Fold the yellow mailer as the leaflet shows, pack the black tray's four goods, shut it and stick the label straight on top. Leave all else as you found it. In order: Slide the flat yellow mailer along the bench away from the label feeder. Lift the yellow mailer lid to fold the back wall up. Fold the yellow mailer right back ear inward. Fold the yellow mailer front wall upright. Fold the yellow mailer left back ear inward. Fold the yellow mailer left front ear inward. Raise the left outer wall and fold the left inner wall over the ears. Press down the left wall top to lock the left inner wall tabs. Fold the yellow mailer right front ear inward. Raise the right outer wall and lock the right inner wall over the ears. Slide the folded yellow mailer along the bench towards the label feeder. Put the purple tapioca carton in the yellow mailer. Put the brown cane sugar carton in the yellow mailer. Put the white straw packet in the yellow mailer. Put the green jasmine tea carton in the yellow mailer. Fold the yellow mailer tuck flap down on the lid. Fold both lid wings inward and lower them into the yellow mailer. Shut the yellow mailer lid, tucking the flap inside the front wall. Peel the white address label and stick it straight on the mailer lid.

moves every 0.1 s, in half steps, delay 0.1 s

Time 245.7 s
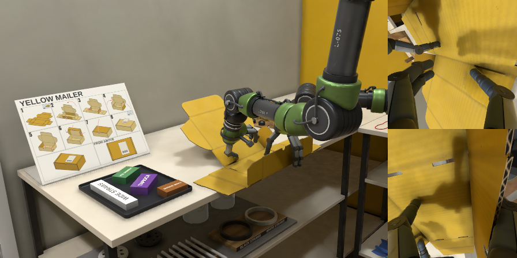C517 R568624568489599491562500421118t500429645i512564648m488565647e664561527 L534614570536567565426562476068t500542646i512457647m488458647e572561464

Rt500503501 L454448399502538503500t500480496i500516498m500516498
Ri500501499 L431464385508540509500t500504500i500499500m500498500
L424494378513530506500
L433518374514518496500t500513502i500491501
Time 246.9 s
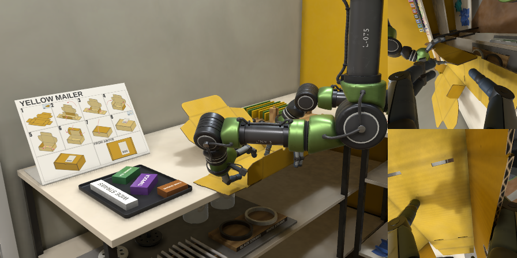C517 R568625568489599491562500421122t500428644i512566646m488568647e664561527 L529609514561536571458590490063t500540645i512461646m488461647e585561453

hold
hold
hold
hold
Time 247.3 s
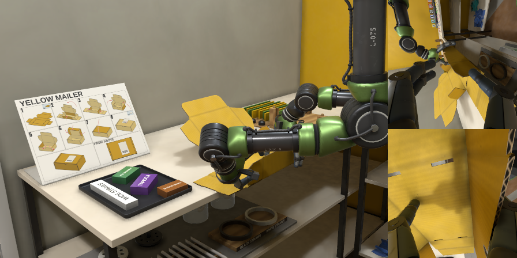C517 R568625567489599491562500421122t500427644i512566646m488568647e664561527 L533606508561526575471595491063t500540645i512461646m488461647e588561453

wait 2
L498502504
L499504506
hold
L498504504
hold
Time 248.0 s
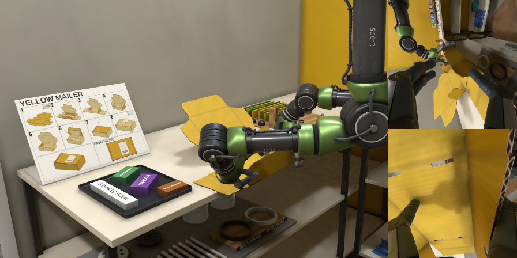C517 R568625567489599491562500421122t500427644i512566646m488568647e664561527 L533607508561526575471595491063t500540645i512461646m488461647e587561453

hold
hold
L515500531
L527498561
L515498586
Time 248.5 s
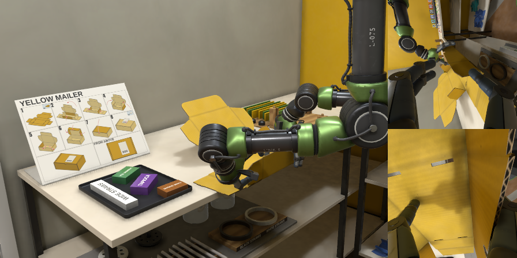C517 R568625567489599491562500421122t500427644i512566646m488568647e664561527 L533607509561526575471595491063t500540645i512461646m488461647e587561453

L488498596
L471498602
R503520498 L472500608
L493500611
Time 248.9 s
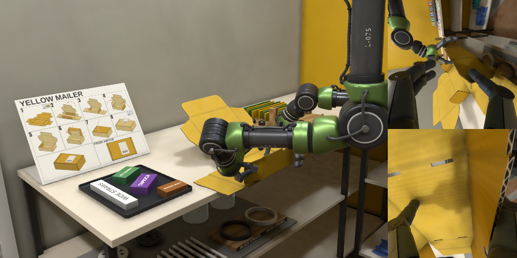C517 R568625567489599491562500421122t500427644i512566646m488568647e664561527 L534606522562526574471595491063t500540645i512461646m488461647e584561452

L517500608
L547500596
L571500581
L590500554
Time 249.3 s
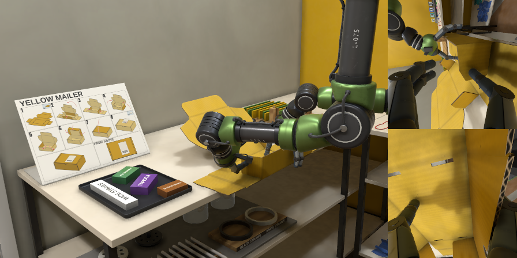C517 R568625567489599491562500421123t500427644i512566646m488568647e664561527 L534606536562526574471595491063t500541645i512461646m488461647e578561455

L596500531
L586502509
L567502497
L542502495
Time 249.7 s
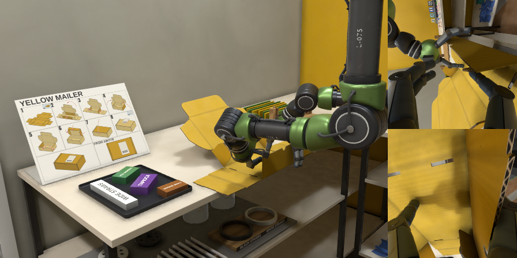C517 R568625567489599491562500421123t500427644i512566646m488568647e664561527 L548606545561526574471595491063t500541645i512461646m488461647e583561450

L514500496501500497500
L456500498
L401500494
L372500461
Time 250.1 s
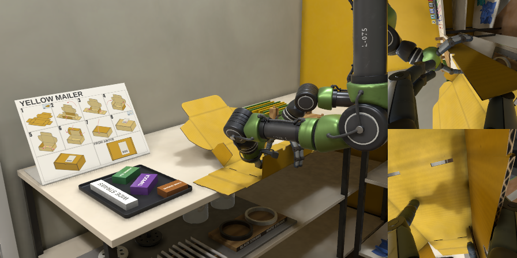C517 R568625567489599491562500421123t500427643i512566646m488568647e664561527 L552606544561526575471595491063t500541645i512461646m488461647e586561447

L373498420499498498500
L402488377497496492500
L433474351499492487500
L459468333500484478500
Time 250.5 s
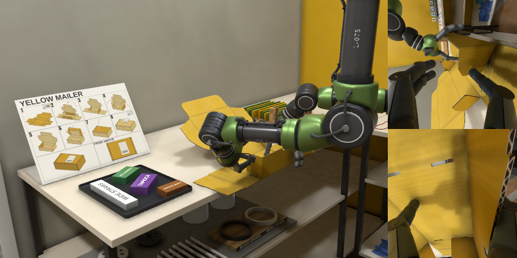C517 R568625567489599491562500421123t500427644i512566646m488568647e664561527 L534606535561525575473596491063t500541645i512461646m488461647e579561454

L477470327505476475500
L494496328514466470500
L509530340523458469500
L519580381534454471500
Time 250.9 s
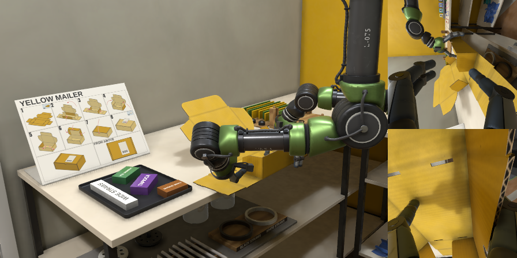C517 R568625567489599491562500421123t500427643i512566646m488568647e664561527 L528602512556518581483598490063t500541645i512461646m488461647e584561454

L519622430538454478500
L504650488531454489500
L483660525515454497500
L465662549498454501500
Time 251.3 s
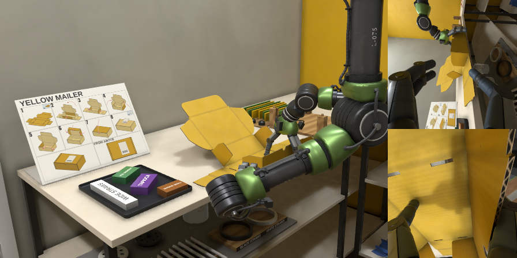C517 R568625567489599491562500421123t500427643i512566646m488568647e664561527 L529616495534494594499600507063t500541645i512461646m488461647e585561456

L460654552487456501500
L469614541484466501500
L482568524
L493530512
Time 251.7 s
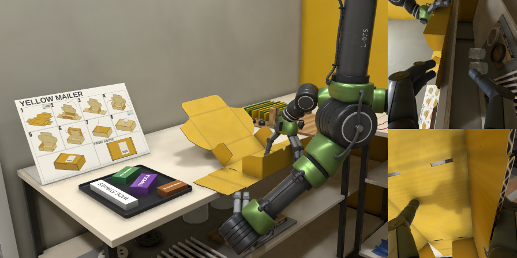C517 R568625567489599491562500421123t500427643i512566646m488568647e664561527 L524639502512494599497600506063t500541645i512461646m488461647e575561454

hold
hold
hold
L488500515
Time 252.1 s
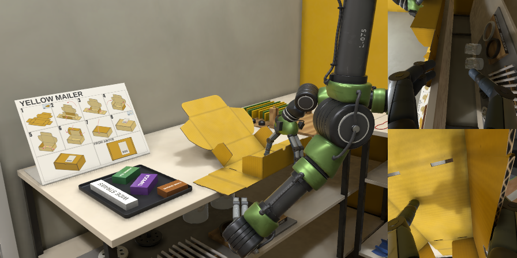C517 R568625567489599491562500421123t500427643i512566646m488568647e664561527 L523642503508498600496600502063t500541645i512461646m488461647e575561454

L474498526
R503520501 L460488538497504502500
L453476542494506506500
L458458534489514516500
